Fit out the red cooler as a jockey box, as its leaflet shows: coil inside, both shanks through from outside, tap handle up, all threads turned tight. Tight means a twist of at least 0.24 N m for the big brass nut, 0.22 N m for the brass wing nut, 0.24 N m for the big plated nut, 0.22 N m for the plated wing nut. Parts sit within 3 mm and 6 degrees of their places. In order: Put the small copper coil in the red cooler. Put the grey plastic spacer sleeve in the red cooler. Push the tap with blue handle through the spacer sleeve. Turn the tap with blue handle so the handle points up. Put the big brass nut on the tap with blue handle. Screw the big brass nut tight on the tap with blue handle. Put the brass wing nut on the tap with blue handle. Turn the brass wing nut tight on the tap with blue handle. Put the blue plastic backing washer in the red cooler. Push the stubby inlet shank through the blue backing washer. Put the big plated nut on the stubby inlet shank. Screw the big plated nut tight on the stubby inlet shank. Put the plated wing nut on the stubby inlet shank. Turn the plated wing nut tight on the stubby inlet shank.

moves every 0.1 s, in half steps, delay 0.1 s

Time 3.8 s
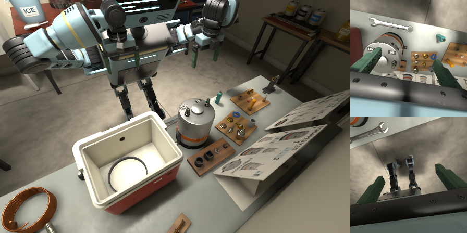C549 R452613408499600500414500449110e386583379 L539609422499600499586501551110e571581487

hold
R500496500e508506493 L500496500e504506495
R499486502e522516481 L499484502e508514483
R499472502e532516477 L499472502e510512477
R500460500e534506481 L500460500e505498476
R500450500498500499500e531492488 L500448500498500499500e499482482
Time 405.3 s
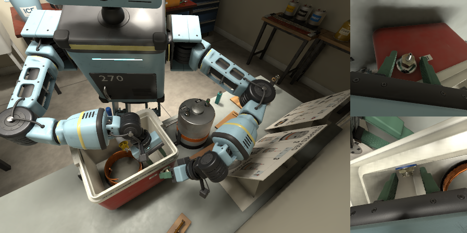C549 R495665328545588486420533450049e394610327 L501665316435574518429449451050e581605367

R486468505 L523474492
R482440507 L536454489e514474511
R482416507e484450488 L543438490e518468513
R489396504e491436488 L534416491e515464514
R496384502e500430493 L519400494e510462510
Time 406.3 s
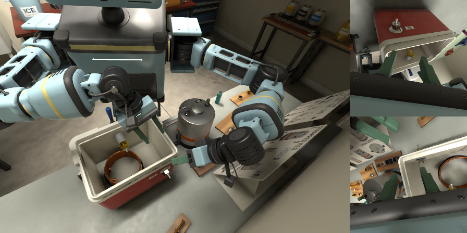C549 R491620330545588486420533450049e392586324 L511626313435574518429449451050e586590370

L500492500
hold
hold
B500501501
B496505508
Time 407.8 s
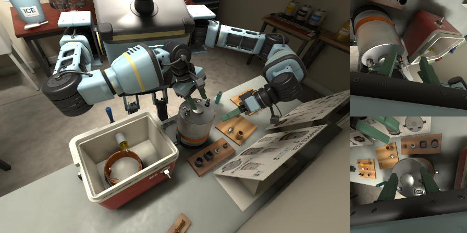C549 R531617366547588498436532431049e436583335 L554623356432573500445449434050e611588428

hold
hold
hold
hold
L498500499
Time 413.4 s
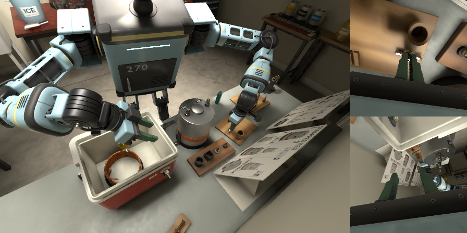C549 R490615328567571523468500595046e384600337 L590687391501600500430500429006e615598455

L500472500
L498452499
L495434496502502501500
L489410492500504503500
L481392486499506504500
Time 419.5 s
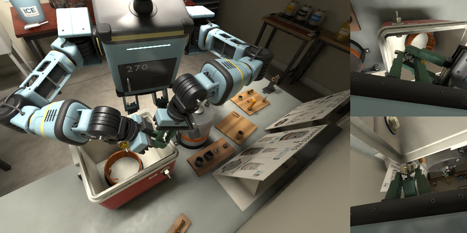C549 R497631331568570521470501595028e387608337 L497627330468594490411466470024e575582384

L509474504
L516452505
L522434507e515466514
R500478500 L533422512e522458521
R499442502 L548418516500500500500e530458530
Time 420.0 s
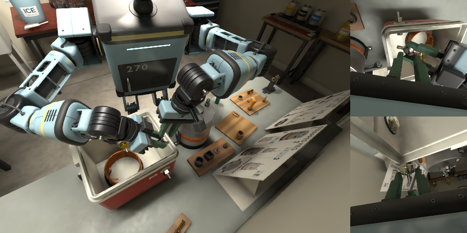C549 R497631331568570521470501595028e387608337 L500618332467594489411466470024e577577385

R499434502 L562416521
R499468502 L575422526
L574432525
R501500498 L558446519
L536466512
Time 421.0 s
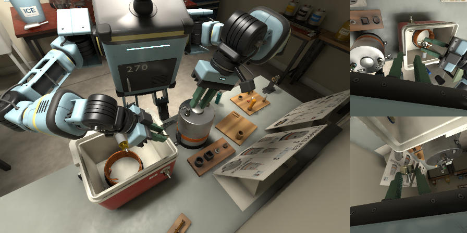C549 R497621331568570521470501595028e388604336 L522592339468594489411466470024e589568397

B507492485
B513483470
B518476457
B521471448
B523469445
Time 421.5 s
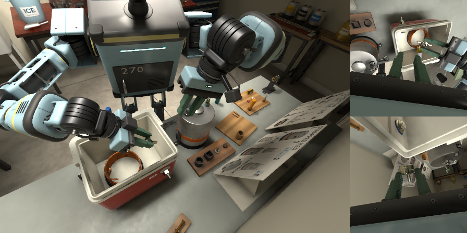C549 R484621322569571515478501597028e375604336 L509592329467594492409466477024e580568381

B522470447
B519475455
B513482468
B507491483
hold
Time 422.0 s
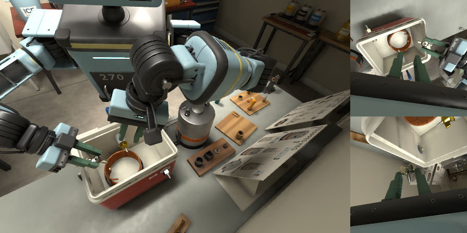C549 R450621306571570503495501600028e346604340 L475592308466594498406466494024e556568348

hold
hold
hold
hold
hold
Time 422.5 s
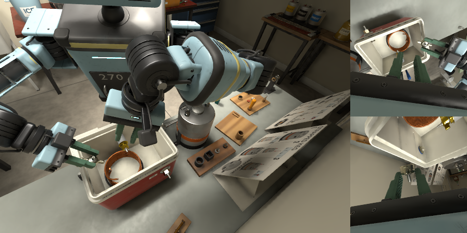C549 R449621307571570502496501600028e346604341 L475592308466594498406466495024e555568347

hold
hold
hold
R502500501497498500500 L503504500500500500532
R508502509490490503500 L514520501504496501500
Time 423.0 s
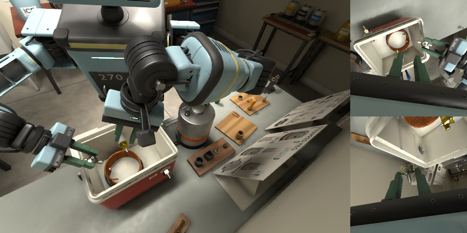C549 R449621307571570502496501600028e345604341 L475592308466594498406466495024e555568347

R518504519481478506500 L529540502512492501500
R531508528468464509500 L548566503519488504500
R540510537458454509500 L562584504524484505500
R544512541454450511500 L569594504526480505500e551550528
R543512542454448511500 L568592503528480503500
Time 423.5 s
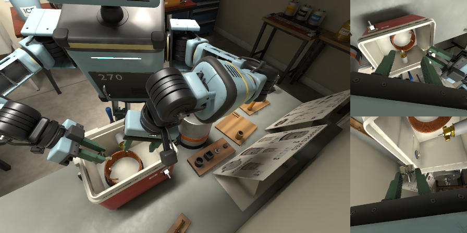C549 R455623312566575503471523593028e350603338 L484606309464593507408465482056e563577350

R542510541456448512500 L566592505526482505500
R540512540458448513500 L565594503525482504500
R543510540456446512500 L568592503525482504500
R543510540459444512500 L565590503525482504500e525540524
R543512540460444513500e553478480 L548596509523484502500e517538518
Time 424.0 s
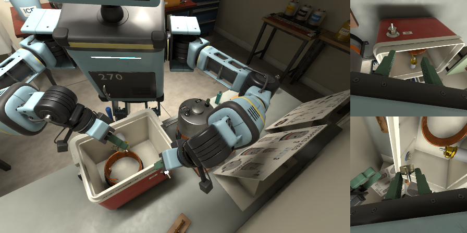C549 R467626323557582500429548552028e362600332 L502631310457588522415469458056e573591358

R542510541463444512500e556472482 L530596513519488502500e509540514
R540510540463444512500 L504578515510492503500
R540512540464444515500 L485556516
R543510540464442515500 L484528511
R541508538466444515500 L495510504
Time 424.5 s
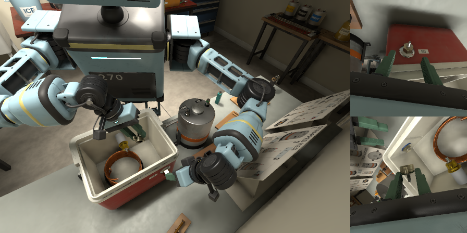C549 R478629334546589497412546490028e378594328 L508653313453583530420474446056e575600361

R533508530473454512500
R523506520480468507500
R512504511490484503500
R502500504497494500500
R500498500
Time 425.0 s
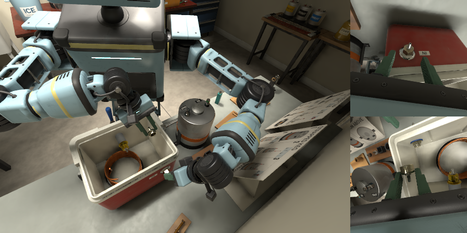C549 R486631341540591492419531450028e391590327 L507654313453583530420474446056e575601361

hold
hold
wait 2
L502500501
hold
hold
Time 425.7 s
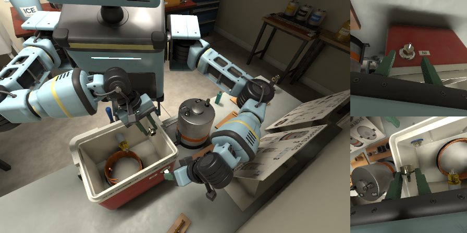C549 R486631341540591493420531449028e391590327 L507654313453583530420474446056e575601361

hold
R503526500498500499500
R503556500497502498500e499526502
R503584500495502496500e498542503
R503598500e496554505
R502602501497500498500
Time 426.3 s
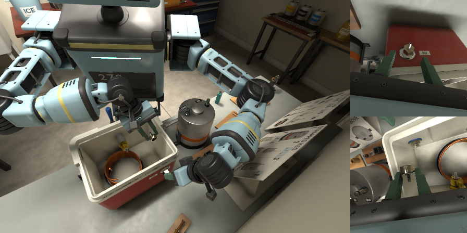C549 R487641341541591490420531449028e390595327 L507654313453583530420474446056e575601361

R501592498
R500572497 L500498500
R498550499
R500524500
hold
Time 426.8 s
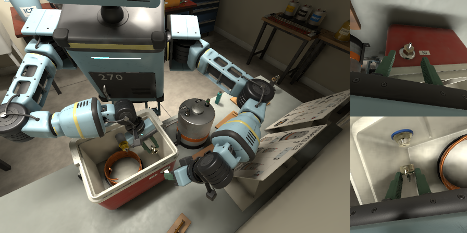C549 R487663341542590489420531449028e390609329 L507654313453583530420474446056e575601361

R500500500
hold
L497504500500500500490
L489526504495500506500
L480548510493500512500
L476552515494500511500
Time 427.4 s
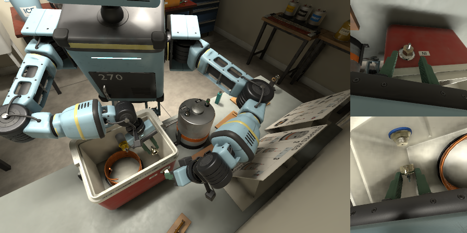C549 R487665341542590489420531449028e390609329 L506656314451583529420472446046e576602362

L478540513
L485520506
L494506501
hold
L502500501500500500460
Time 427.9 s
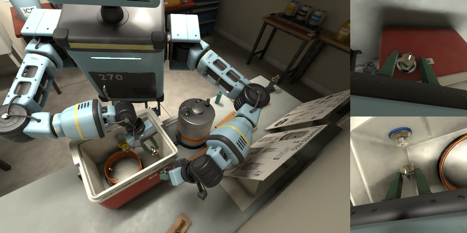C549 R487665341542590489420531449028e390609329 L502664316448581527422467447046e575607363

L502500501500500500460e501492498
L500500500500500500461
hold
hold
hold
R511496478490502500500
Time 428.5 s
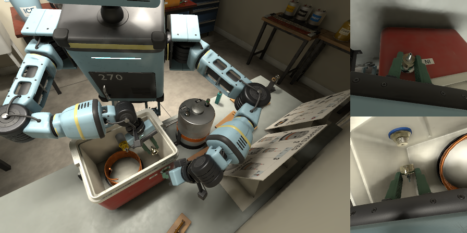C549 R487665341542590489420531449028e390609329 L502664316448581527422467447025e576606363

R523494460478504499500e525484496
R520498463480504500500
R514502475487504500500
R510504483
R511504488
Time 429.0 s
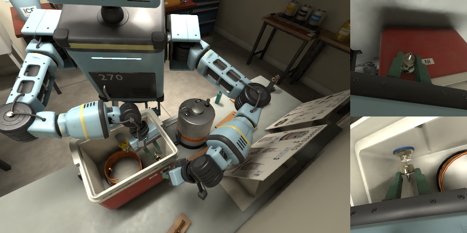C549 R491664334541588477418524447028e394607329 L502664316448581527422467447025e576606363

R508504493
R504502495
R504502495
R505502494
R506502492
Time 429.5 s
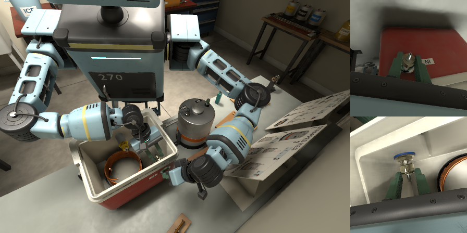C549 R492665333541588476418524448028e396608329 L502664316448581527422467447025e576606363

R507504490501500496500
R509502492509500484500
R509502494517500470500
R508502496522502464500
R508502496520502467500
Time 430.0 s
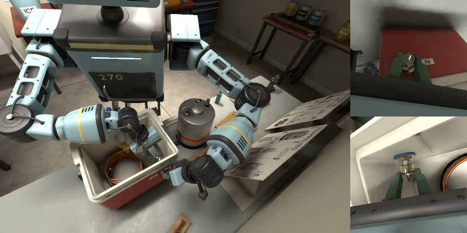C549 R493665332550585482421536450028e390612330 L502664316448581527422467447025e576606363

R508502496511502478500e471520508
R506502495e492504504
hold
hold
R505502496
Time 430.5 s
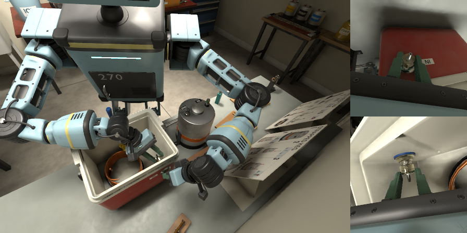C549 R493665333563577489428553455028e383616332 L502664316448581527422467447025e575606363

R504502498
R503502500
R502502501
R500502503
R501502506
hold
